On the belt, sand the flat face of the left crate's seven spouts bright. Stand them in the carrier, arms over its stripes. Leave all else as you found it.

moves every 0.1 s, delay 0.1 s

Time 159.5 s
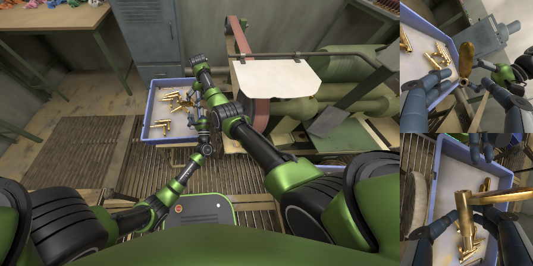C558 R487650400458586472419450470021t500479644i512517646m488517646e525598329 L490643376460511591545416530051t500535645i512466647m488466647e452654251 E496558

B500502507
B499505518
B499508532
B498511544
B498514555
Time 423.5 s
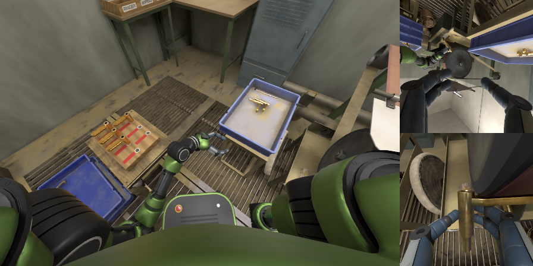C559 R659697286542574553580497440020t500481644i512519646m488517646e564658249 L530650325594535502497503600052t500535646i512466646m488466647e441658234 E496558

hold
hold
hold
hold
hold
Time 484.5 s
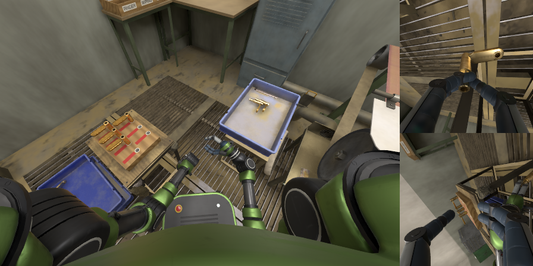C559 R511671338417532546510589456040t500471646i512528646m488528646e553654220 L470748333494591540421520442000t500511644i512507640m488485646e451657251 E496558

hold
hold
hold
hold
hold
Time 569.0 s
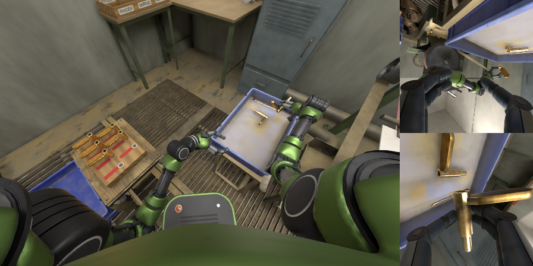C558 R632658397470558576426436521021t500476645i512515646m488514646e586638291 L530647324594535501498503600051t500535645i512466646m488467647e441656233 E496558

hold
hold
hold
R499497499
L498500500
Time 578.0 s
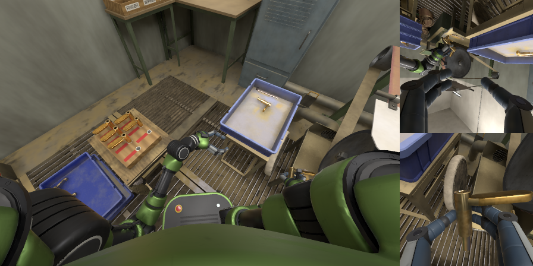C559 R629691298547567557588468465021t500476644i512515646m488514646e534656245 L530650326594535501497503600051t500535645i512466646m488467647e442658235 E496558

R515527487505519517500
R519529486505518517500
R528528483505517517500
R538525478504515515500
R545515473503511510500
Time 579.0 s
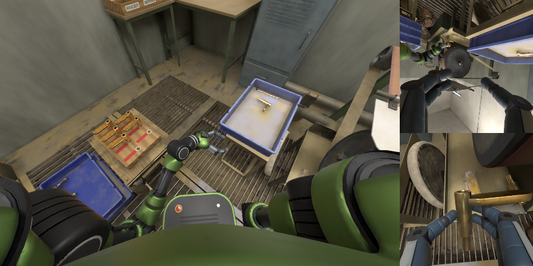C558 R649704286542576549577498437021t500477644i512516646m488514647e552657252 L527649330594535501498503600051t500535645i512466646m488467647e438657239 E496558

R512496491
Rt500512497m500488495
hold
hold
hold
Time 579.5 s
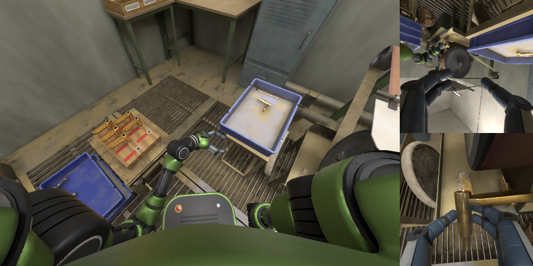C558 R653704283542577549578498437021t500477644i512516646m488514647e557657252 L527649330594535501498503600051t500535645i512466646m488467647e438657239 E496558

hold
hold
R499499500
hold
hold
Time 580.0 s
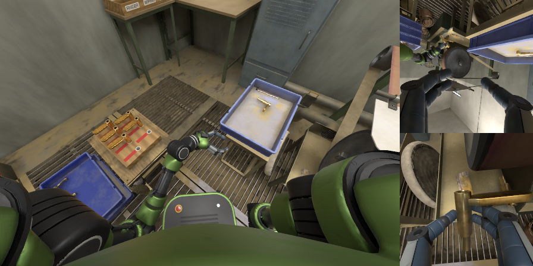C558 R653704283542577549577498437021t500477644i512516646m488514647e557657252 L527649330594535501498503600051t500535645i512466646m488467647e438657239 E496558

hold
hold
Rt500516495i500487495m500485493
Rt500526488i500479490m500477488
Rt500529487i500477489m500475487
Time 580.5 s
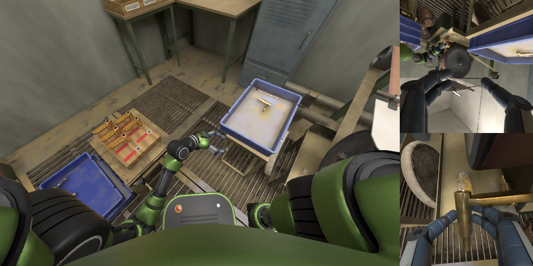C558 R653704283542577549577498437021t500477644i512516646m488514646e557657252 L527649330594535501498503600051t500535645i512466646m488467647e438657239 E496558

Rt500529486i500475488m500474486
hold
hold
Rm500473486
hold
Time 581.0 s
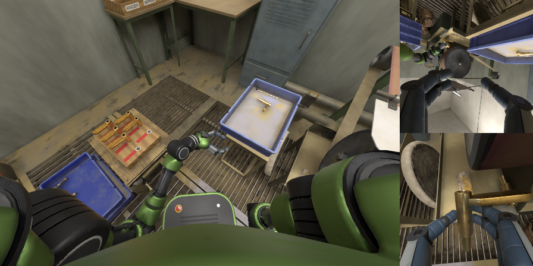C558 R653704283542577549577498437020t500478644i512516646m488514646e557657252 L527649330594535501498503600051t500535645i512466646m488467647e438657239 E496558

hold
hold
hold
hold
hold
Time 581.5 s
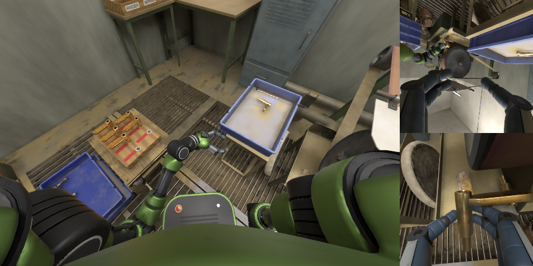C558 R653704283542577549577498437020t500478644i512516646m488514646e557657252 L527649330594535501498503600051t500535645i512466646m488467647e438657239 E496558

hold
hold
hold
hold
hold
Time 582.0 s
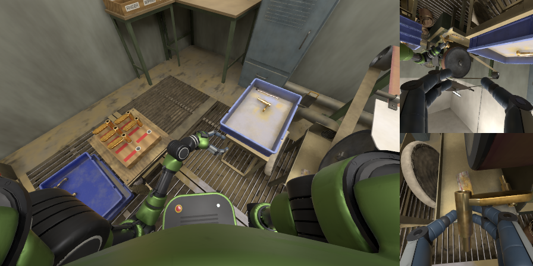C558 R653704283542577549577498437020t500478644i512516646m488514646e557657252 L527649330594535501498503600051t500535645i512466646m488467647e438657239 E496558

hold
hold
hold
hold
hold
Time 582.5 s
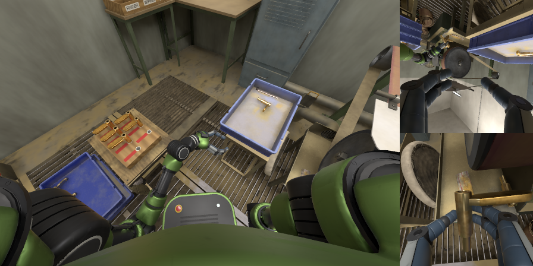C558 R653704283542577549577498437020t500478644i512516646m488514646e557657252 L527649330594535501498503600051t500535645i512466646m488467647e438657239 E496558

hold
hold
hold
hold
R503492503502499498500
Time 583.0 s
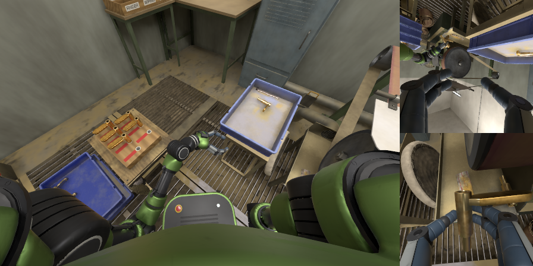C558 R653704283542577549577498437020t500478644i512516646m488514646e557657252 L527649330594535501498503600051t500535645i512466646m488467647e438657239 E496558

R506487507504499496500
R509484511504499496500
R509484511
R507486510
R506488508
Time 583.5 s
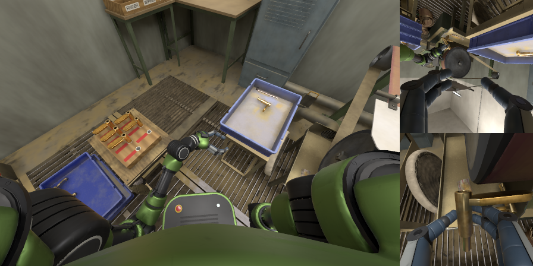C558 R656700286544574552578498437020t500478644i512516646m488514646e559657252 L527649330594535501498503600051t500535645i512466646m488467647e438657239 E496558

R504491506
R503492504
R501493502
R500493500t500528488
hold
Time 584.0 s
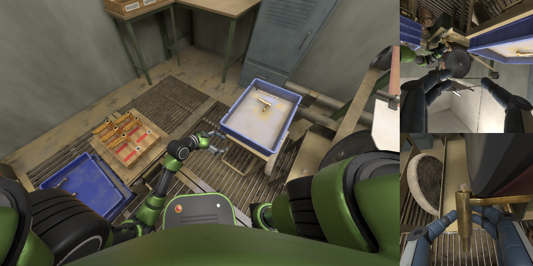C558 R657698288544573552578498437020t500478643i512516646m488514646e560657252 L527649330594535501498503600051t500535645i512466646m488467647e438657239 E496558

hold
hold
hold
hold
hold
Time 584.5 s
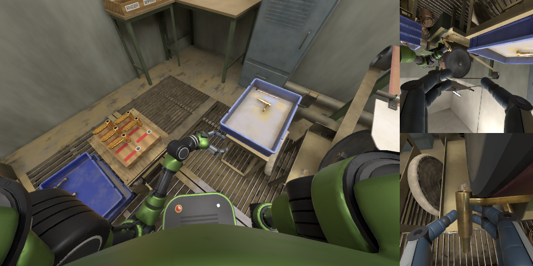C558 R657697288544574552578498437020t500478644i512516646m488514646e560657252 L527649330594535501498503600051t500535645i512466646m488467647e438657239 E496558

hold
hold
hold
hold
R500497500
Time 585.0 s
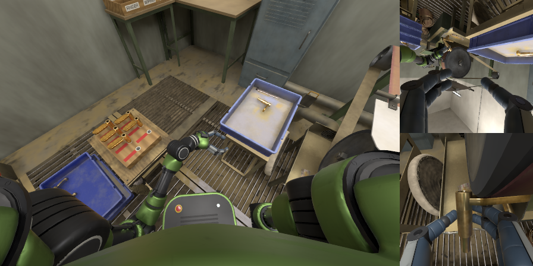C558 R657697288544574552578498437020t500478644i512516646m488514646e560657252 L527649330594535501498503600051t500535645i512466646m488467647e438657239 E496558

R501498501
hold
R501498502
hold
hold
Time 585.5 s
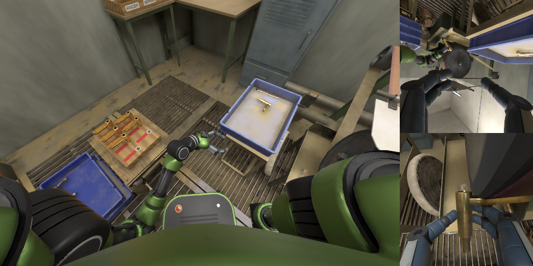C558 R657698289543574552578498437020t500478644i512516646m488514646e560657252 L527649330594535501498503600051t500535645i512466646m488467647e438657239 E496558

R500496500
hold
hold
hold
hold
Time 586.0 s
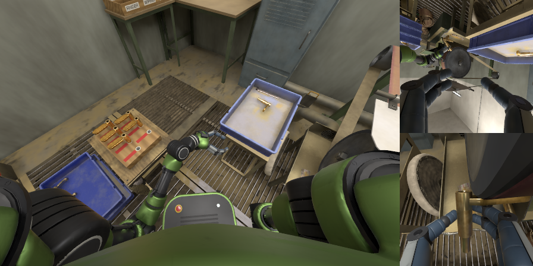C558 R657698289543574552578498437020t500478644i512516646m488514646e560657252 L527649330594535501498503600051t500535645i512466646m488467647e438657239 E496558

hold
Ri500474487m500472485
R500496500
hold
hold
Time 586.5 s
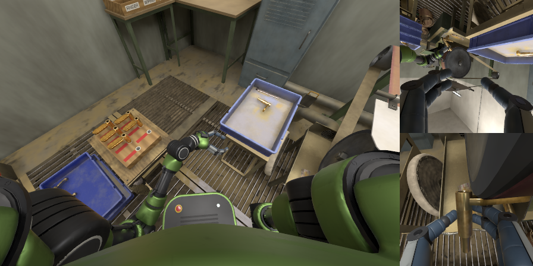C558 R657698289543574552578498437020t500478644i512516646m488514646e560657252 L527649330594535501498503600051t500535645i512466646m488467647e438657239 E496558

hold
hold
hold
hold
hold
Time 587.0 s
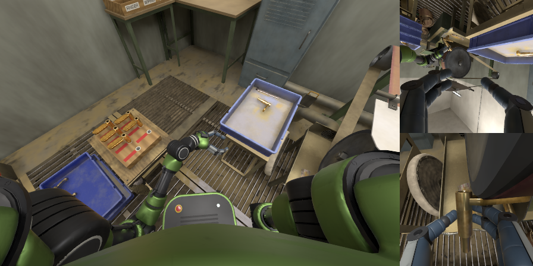C558 R657698289543574552578498437020t500478644i512516646m488514646e561657252 L527649330594535501498503600051t500535645i512466646m488467647e438657239 E496558

hold
hold
hold
hold
hold
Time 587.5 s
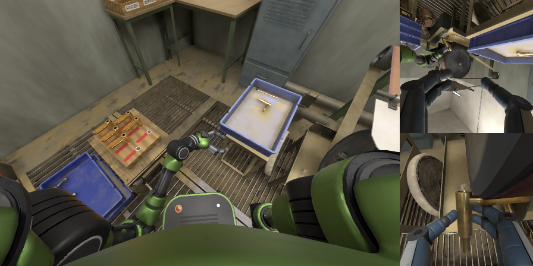C558 R657698289543574552578498437020t500478644i512516646m488514646e561657252 L527649330594535501498503600051t500535645i512466646m488467647e438657239 E496558

hold
Rt500527489i500473487
hold
hold
R500495499
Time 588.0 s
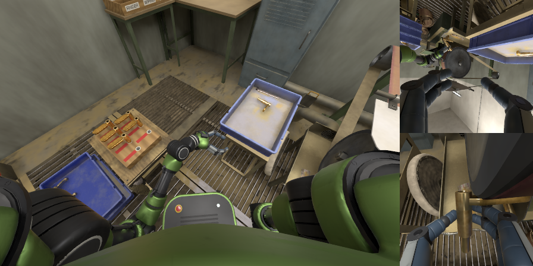C558 R657698289543574552578498437020t500477644i512516646m488514646e561657252 L527649330594535501498503600051t500535645i512466646m488467647e438657239 E496558

R499495499
hold
hold
hold
hold
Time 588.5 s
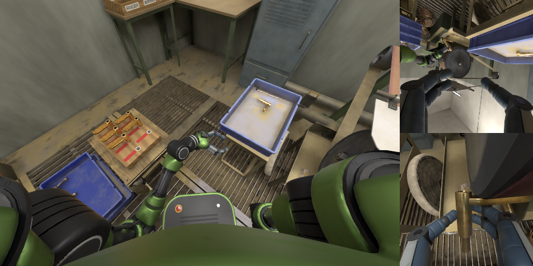C558 R657698289544574552578498437020t500477644i512516646m488514646e560657252 L527649330594535501498503600051t500535645i512466646m488467647e438657239 E496558

hold
hold
hold
hold
hold
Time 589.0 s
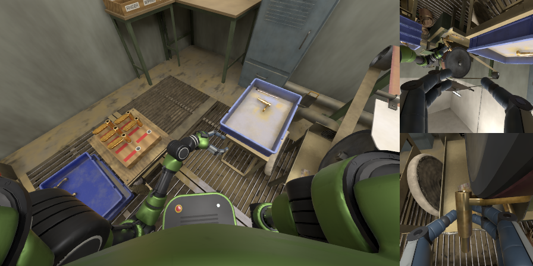C558 R657698289544574552578498437020t500477644i512516646m488514646e560657252 L527649330594535501498503600051t500535645i512466646m488467647e438657239 E496558

hold
hold
hold
hold
hold
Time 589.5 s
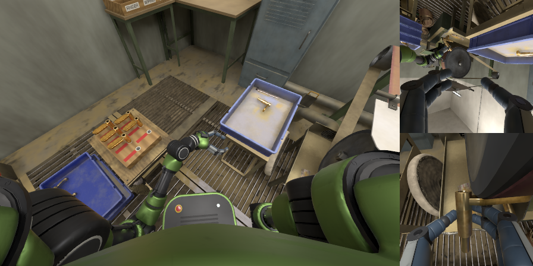C558 R657698289544574552578498437020t500477644i512516646m488514646e560657252 L527649330594535501498503600051t500535645i512466646m488467647e438657239 E496558

hold
hold
hold
hold
hold
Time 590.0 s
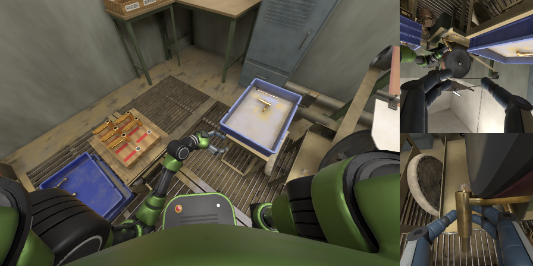C558 R657698289544574552578498437020t500477644i512516646m488514646e560657252 L527649330594535501498503600051t500535645i512466646m488467647e438657239 E496558

hold
hold
hold
hold
hold
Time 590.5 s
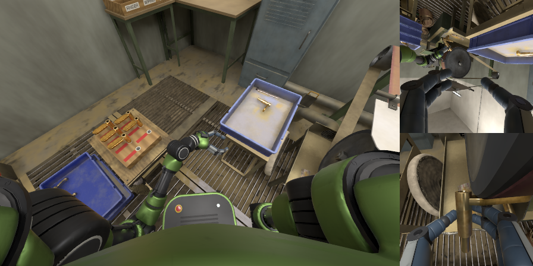C558 R657698289544574552578498437020t500477644i512516646m488514646e560657252 L527649330594535501498503600051t500535645i512466646m488467647e438657239 E496558

hold
hold
R499494498
R498493498
R498492497
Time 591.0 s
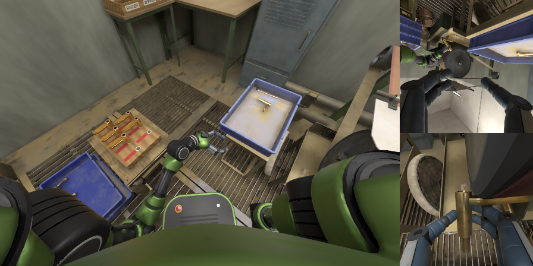C558 R657698288544574552578498437020t500477644i512516646m488514646e560657252 L527649330594535501498503600051t500535645i512466646m488467647e438657239 E496558

R497491497
R497491496
R497491496
R497491496
R498491497
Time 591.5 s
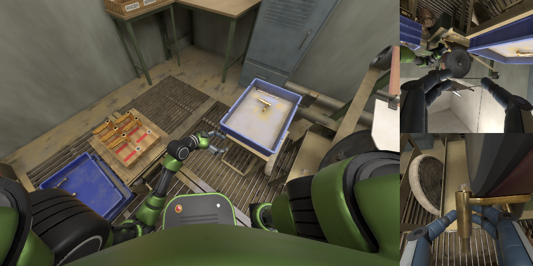C558 R656696287544574552578498437020t500477644i512516647m488514646e560657252 L527649330594535501498503600051t500535645i512466646m488467647e438657239 E496558

R498493498
hold
hold
hold
Ri500473486
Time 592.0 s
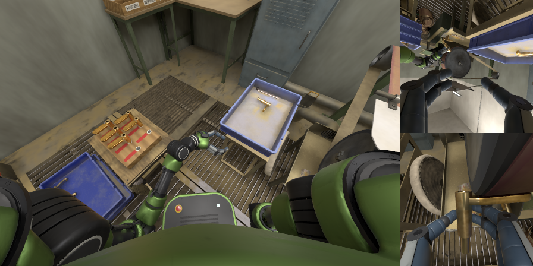C558 R656695287544574552578498437020t500477644i512515647m488514646e559657252 L527649330594535501498503600051t500535645i512466646m488467647e438657239 E496558

hold
hold
hold
hold
hold
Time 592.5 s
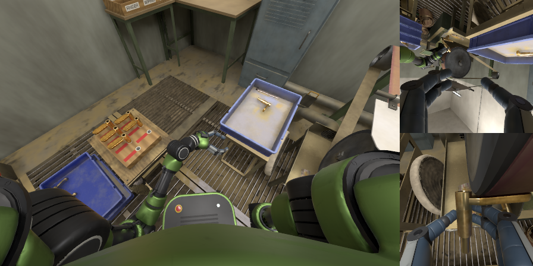C558 R656695287544574552578498437020t500477644i512515647m488513646e559657252 L527649330594535501498503600051t500535645i512466646m488467647e438657239 E496558

hold
hold
R500496499
R499495499
hold
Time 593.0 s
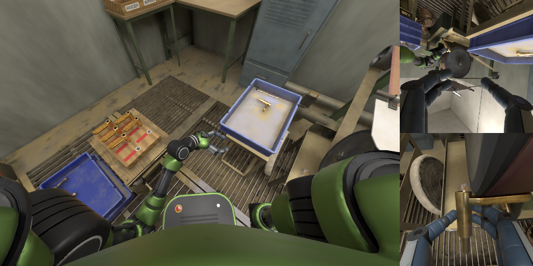C558 R656695287544574552578498437020t500477644i512515647m488513646e559657252 L527649330594535501498503600051t500535645i512466646m488467647e438657239 E496558

R499494499
hold
hold
hold
hold
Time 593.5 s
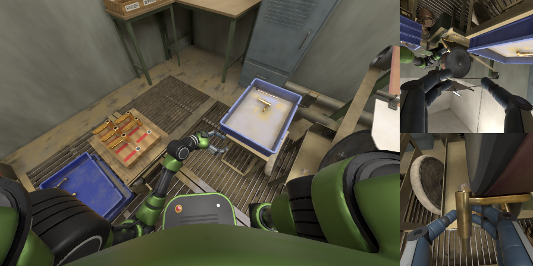C558 R655694286543574552578498437020t500477644i512515647m488513646e559657252 L527649330594535501498503600051t500535645i512466646m488467647e438657239 E496558

hold
hold
hold
hold
hold
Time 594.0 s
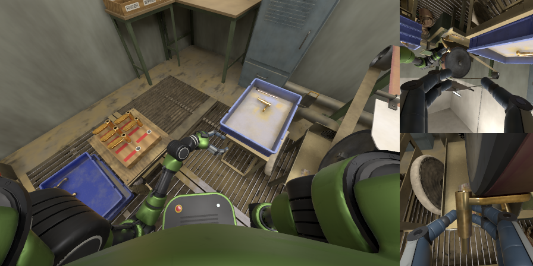C558 R655694286543574552578498437020t500477644i512515647m488513646e559657252 L527649330594535501498503600051t500535645i512466646m488467647e438657239 E496558

hold
hold
hold
hold
hold
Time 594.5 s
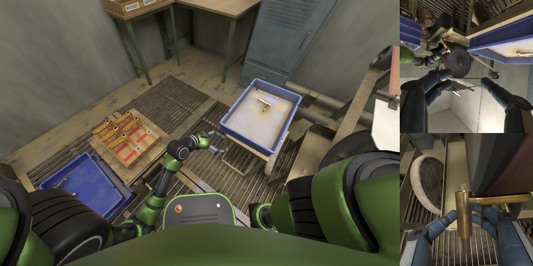C558 R655694286543574552578498437020t500477644i512515647m488513646e559657252 L527649330594535501498503600051t500535645i512466646m488467647e438657239 E496558

hold
hold
hold
hold
hold
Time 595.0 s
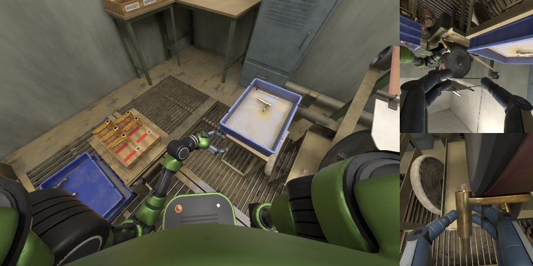C558 R655694286543574552578498437020t500477644i512515647m488513646e559657252 L527649330594535501498503600051t500535645i512466646m488467647e438657239 E496558

hold
hold
hold
Rt500527489i500473485
hold
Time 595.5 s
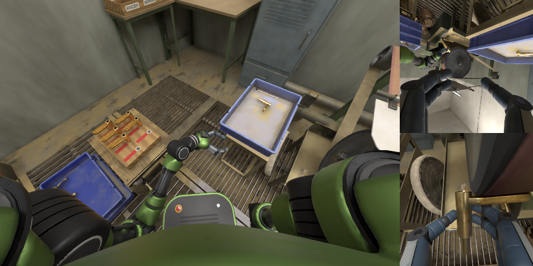C558 R655694286543574552578498437020t500477644i512515647m488513646e559657252 L527649330594535501498503600051t500535645i512466646m488467647e438657239 E496558

hold
hold
hold
hold
hold
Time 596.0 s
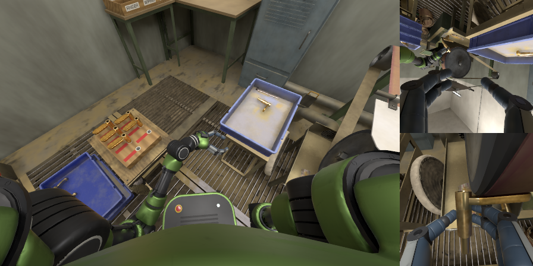C558 R655694286543574552578498437020t500477644i512515646m488513646e559657252 L527649330594535501498503600051t500535645i512466646m488467647e438657239 E496558

hold
hold
hold
hold
hold
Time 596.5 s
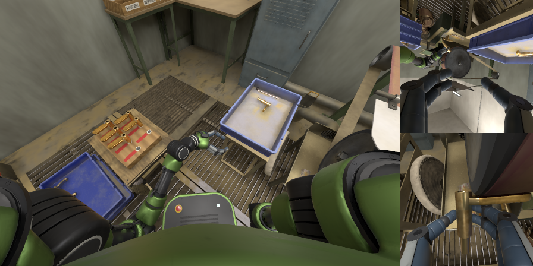C558 R655694286543574552578498437020t500477644i512515646m488513646e559657252 L527649330594535501498503600051t500535645i512466646m488467647e438657239 E496558

hold
hold
hold
hold
hold
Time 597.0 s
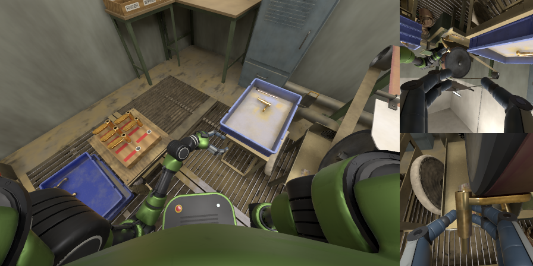C558 R655694286543574552578498437020t500477644i512515646m488513646e559657252 L527649330594535501498503600051t500535645i512466646m488467647e438657239 E496558

hold
hold
hold
hold
hold
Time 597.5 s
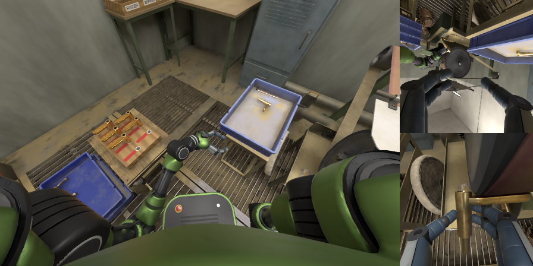C558 R655694286543574552578498437020t500477644i512515646m488513646e559657252 L527649330594535501498503600051t500535645i512466646m488467647e438657239 E496558

hold
hold
hold
hold
hold
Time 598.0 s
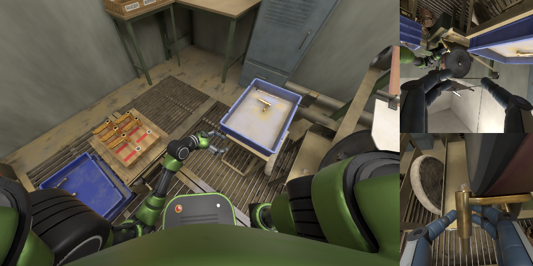C558 R655694286543574552578498437020t500477644i512515646m488513646e559657252 L527649330594535501498503600051t500535645i512466646m488467647e438657239 E496558

hold
hold
hold
hold
hold
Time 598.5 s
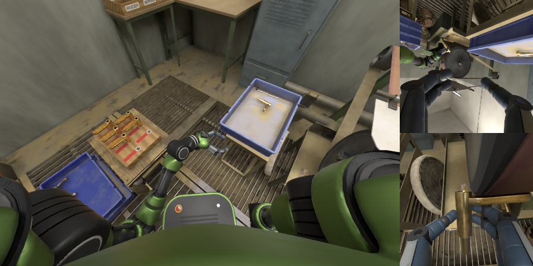C558 R655694286543574552578498437020t500477644i512515646m488513646e559657252 L527649330594535501498503600051t500535645i512466646m488467647e438657239 E496558

hold
hold
hold
hold
hold
